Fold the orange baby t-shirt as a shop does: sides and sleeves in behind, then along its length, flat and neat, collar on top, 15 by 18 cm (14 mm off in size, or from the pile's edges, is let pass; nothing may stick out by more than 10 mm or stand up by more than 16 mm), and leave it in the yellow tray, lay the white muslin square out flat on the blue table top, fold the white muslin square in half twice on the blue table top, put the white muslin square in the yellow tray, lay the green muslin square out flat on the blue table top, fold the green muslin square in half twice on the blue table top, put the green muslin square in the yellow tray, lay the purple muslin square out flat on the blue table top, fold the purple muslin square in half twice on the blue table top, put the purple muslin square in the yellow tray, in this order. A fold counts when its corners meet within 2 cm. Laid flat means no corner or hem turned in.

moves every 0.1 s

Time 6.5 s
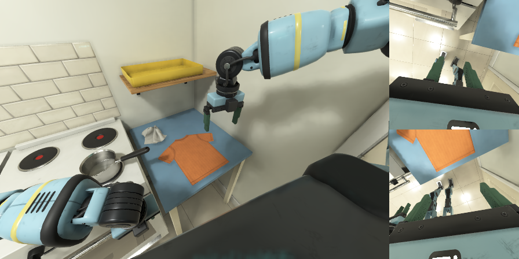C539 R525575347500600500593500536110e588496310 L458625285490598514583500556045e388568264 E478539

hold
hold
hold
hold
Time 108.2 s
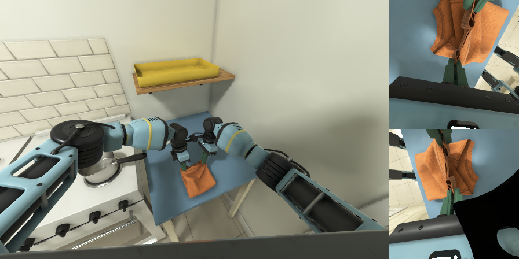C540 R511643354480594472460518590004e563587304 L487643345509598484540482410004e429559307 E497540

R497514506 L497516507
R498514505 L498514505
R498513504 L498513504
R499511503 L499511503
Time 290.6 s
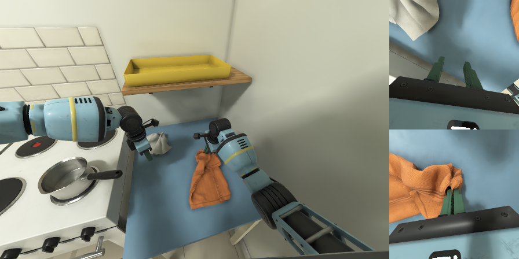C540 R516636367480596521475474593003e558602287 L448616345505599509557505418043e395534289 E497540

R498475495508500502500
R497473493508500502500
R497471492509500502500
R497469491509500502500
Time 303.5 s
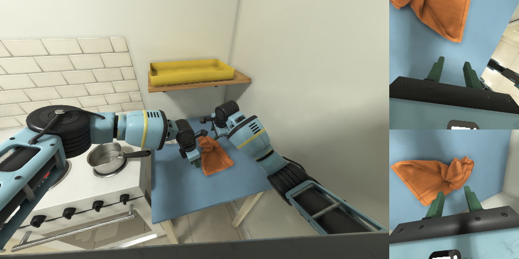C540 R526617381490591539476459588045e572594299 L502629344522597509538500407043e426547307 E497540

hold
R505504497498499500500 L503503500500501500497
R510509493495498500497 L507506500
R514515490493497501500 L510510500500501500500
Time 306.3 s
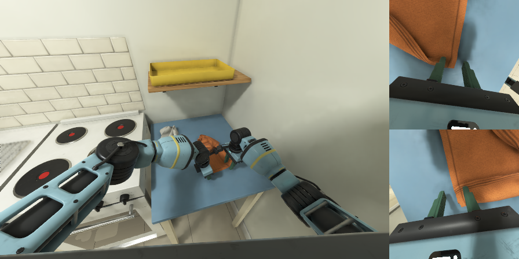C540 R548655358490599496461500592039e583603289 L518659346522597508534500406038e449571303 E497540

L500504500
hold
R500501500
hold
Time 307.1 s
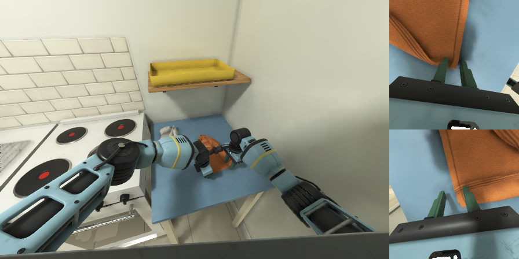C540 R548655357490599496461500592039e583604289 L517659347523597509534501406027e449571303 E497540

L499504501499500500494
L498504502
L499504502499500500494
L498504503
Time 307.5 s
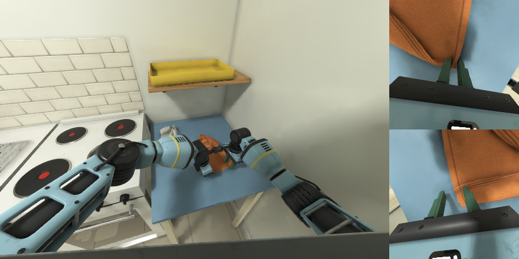C540 R548655357490599496461500592039e583603289 L517659348523597509534500406015e449572303 E497540

L498504502500500500495
L498504502
L498504502499500500497
L498504503
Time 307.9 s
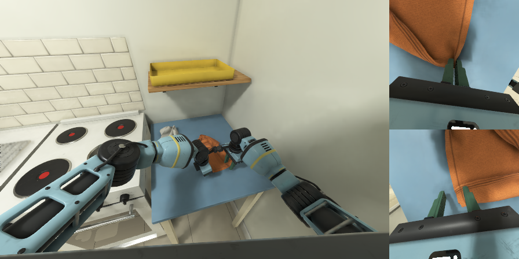C540 R548655358490599496461500592039e583603289 L517659349523597508534500406005e449572303 E497540

L498504502
L498504503500500500495
L497504503
L498504502
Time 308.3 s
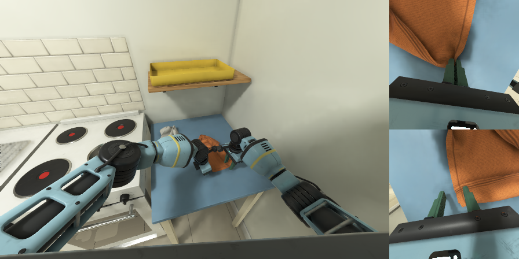C540 R548655358490599496461500592039e583603289 L517659350523597508534500406003e450573303 E497540

hold
hold
R500502501
R500504501 L498503500
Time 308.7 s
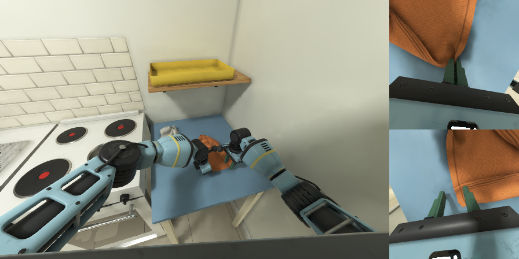C540 R548655358490599496461500592039e583603289 L517659351523597508534500406003e450573303 E497540

R500506500 L498502500
R500507500 L498501501
R500507500
R500506500 L499500500
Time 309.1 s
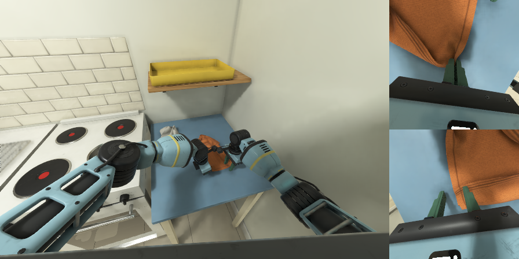C540 R548658357490599496461500592039e583604289 L516659350523597508534500406003e449573303 E497540

R499506500 L499499500e502495501
R499505500 Le502495501
R500503500
hold
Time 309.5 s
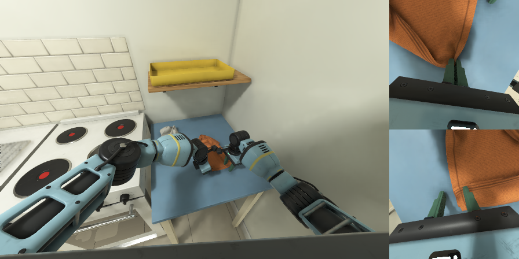C540 R547659358490599496461500592039e582604289 L516659351523597508534500406003e450571303 E497540

hold
hold
L498500499
L494499497
L491499496
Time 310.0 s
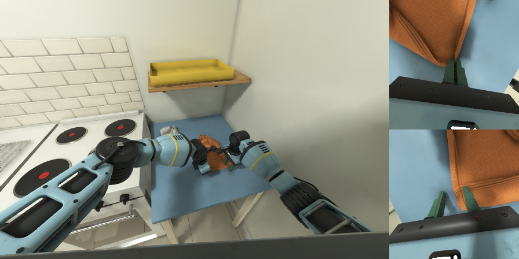C540 R547659358490599496461500592039e582604289 L515659350523597508534500406003e448571304 E497540

L489500496
L488501495
L486500494
L485500494
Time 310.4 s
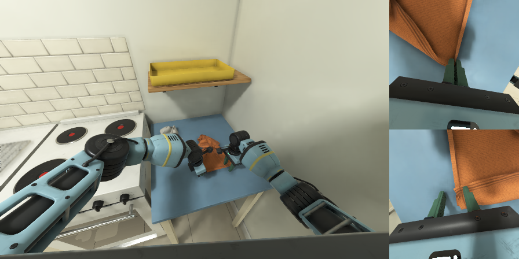C540 R547659358490599496461500592039e582604289 L510658348523597508534500406003e442569305 E497540

L484500494
L484500494
L485499494
L487500494
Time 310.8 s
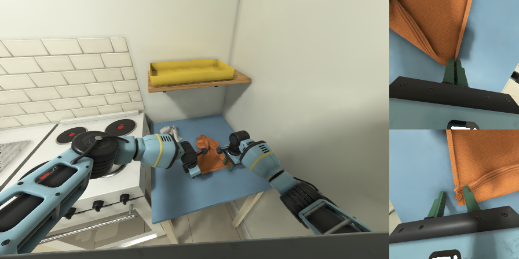C540 R547659358490599496461500592039e582604289 L504658345523597508534500406003e435567305 E497540

L488500495
L490500496
L492500497
L495500498
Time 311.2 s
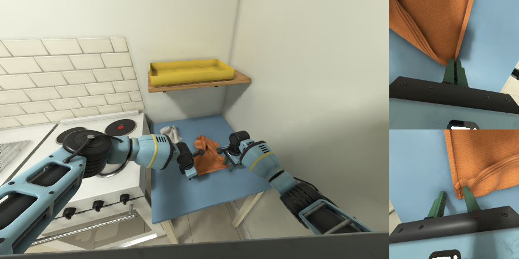C540 R547660358490599496461500592039e582604288 L500658343523597508534500406003e430566305 E497540

hold
hold
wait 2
R503501500
R506501501
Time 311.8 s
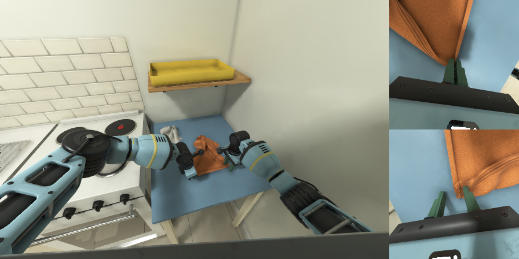C540 R548660358490599496461500592039e582604288 L499658343523597508534500406003e430566305 E497540

R508501502
R510501503
R511501504
R512501504
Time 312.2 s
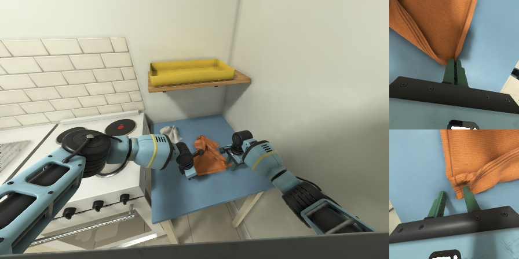C540 R552660359490599496461500592039e584603289 L499658343523597508534500406003e430566305 E497540

R514500504
R515499504
R513497504
R510495504
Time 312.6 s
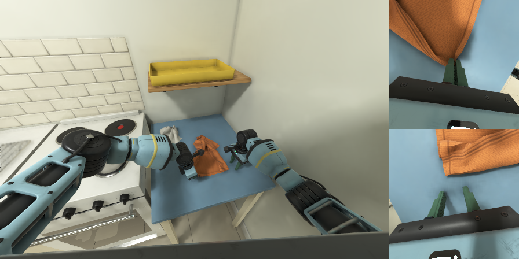C540 R557659360490599496461500592039e586602289 L499658343523597508534500406003e430566305 E497540

R505492502
R501491500
R499490500
R498489500
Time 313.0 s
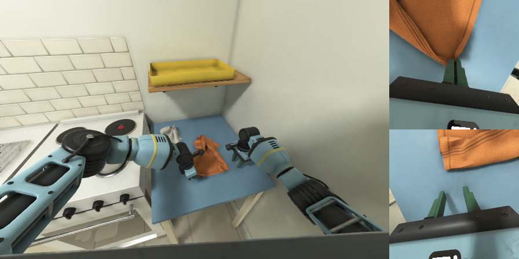C540 R559656361490599496461500592039e587601290 L499658343523597508534500406003e430566305 E497540

R498489499
R498492499
R499496499
hold
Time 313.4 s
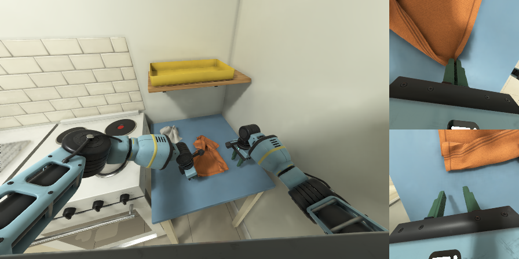C540 R558652361490599496461500592039e588600290 L499658343523597508534500406003e430566305 E497540

hold
hold
L502493502501500501500
L504486503503500503500e506485504
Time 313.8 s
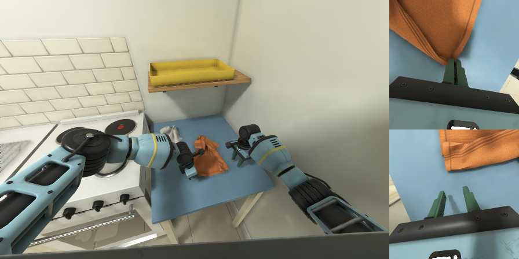C540 R558652360490599496461500592039e588601290 L500656344522597509534501406003e430565305 E497540

L507480504504500504500e509480504
L508477504504500504500e509480504
L509473505505500504500e509478503
L509471505505500504500e510477503
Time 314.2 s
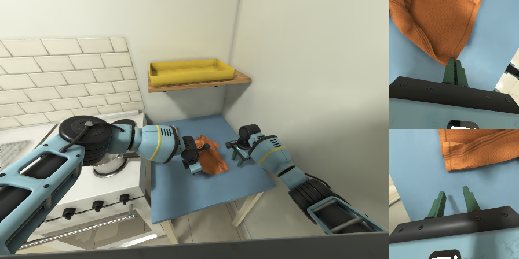C540 R558652360490599496461500592039e588601290 L503646345516597516534510407003e434556307 E497540

L511466506505500504500e511475502
L512464505504500505500e512476501
L512462505503500504500e512476500
L513461505503499503500e512476499
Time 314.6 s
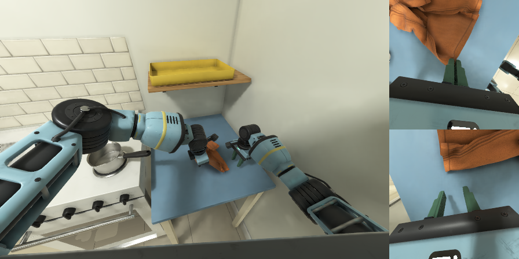C540 R558652360490599496461500592039e588601290 L508630348510597522533517407003e439545307 E497540

L514459505503499503500e512476498
L514460503502499503500e513477497
R500500500 L514459503502498502500e512477496
L514459503502498502500e512478496
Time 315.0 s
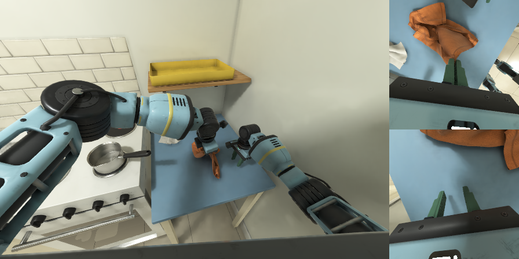C540 R558652361490599496461500592039e588600290 L514612349506596526535522409003e444535306 E497540

L513462503502498502500e513481495
L513464502502498502500e512483495
L512464502502497501500e512482494
L511470500501497501500
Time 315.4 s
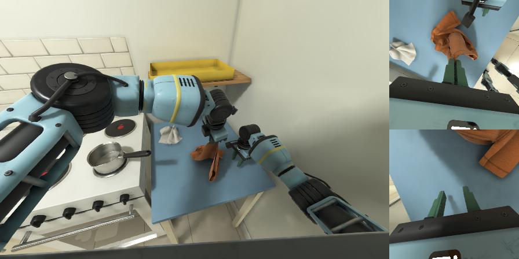C540 R558652360490599496461500592039e588601290 L519599350503596528537525410003e449527304 E497540

L510471501501498500500
L508474501500498500500
L507479501500498500500
L506483501
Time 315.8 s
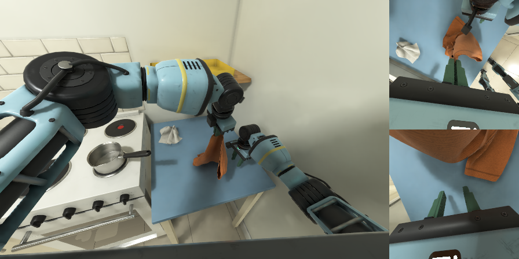C540 R558652361490599496461500592039e588600290 L523587350502596528540525412003e453523302 E497540

L503491500501499500500
L501497500
hold
hold
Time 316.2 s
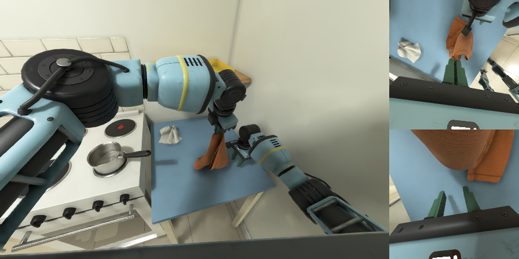C540 R558652360490599496461500592039e588601290 L523585350502596529541526412003e453522302 E497540

hold
hold
hold
hold
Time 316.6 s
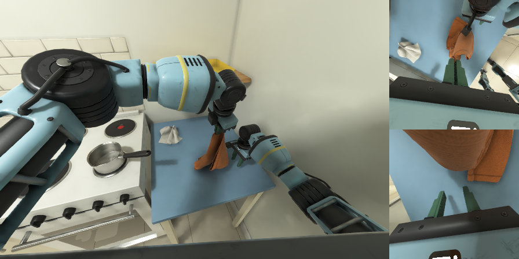C540 R558652361490599496461500592039e588600290 L523585350502596529541526412003e453522302 E497540

hold
hold
hold
hold
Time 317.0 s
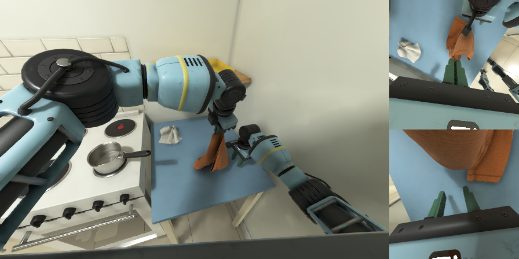C540 R558652361490599496461500592039e588600290 L523585350502596529541526412003e453522302 E497540

hold
hold
hold
hold
